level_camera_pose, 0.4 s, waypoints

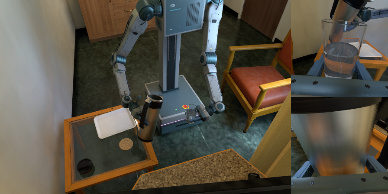R -34 1027 818, 74 25 -63, -46 -50 -74, 101. L 220 1085 888, -97 11 -23, -24 0 97, 61. Camera 1692, -5 70 71, 100 6 0
R492757455574525437454450426101 L555771472403511477476500597061

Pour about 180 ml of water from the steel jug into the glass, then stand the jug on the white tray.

R472761468572527436447462424090 L555771472403511477476500597051
